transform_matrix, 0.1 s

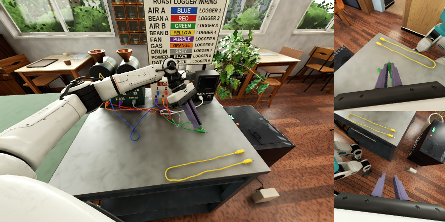R 328 -393 1022, 17 20 -97, 76 -65 0, 29. L 518 49 937, -17 -59 -79, -96 28 0, 12. Base. Head 23 40. Camera 148 33 1302, 70 30 -64, 39 -92 0
right matrix: 0.626 0.762 0.167 0.328 0.736 -0.648 0.196 -0.393 0.258 0.000 -0.966 1.022; gripper: 0.029
left matrix: -0.220 -0.961 -0.169 0.518 -0.757 0.278 -0.591 0.049 0.615 -0.002 -0.788 0.937; gripper: 0.012
base: 0.000 0.000 0.000
head: 0.402 0.700

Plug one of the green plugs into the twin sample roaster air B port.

right matrix: 0.626 0.762 0.167 0.328 0.736 -0.648 0.195 -0.393 0.257 0.001 -0.966 1.022
left matrix: -0.099 -0.992 -0.074 0.519 -0.783 0.123 -0.610 0.065 0.614 -0.003 -0.789 0.954; gripper: 0.000
head: 0.399 0.700
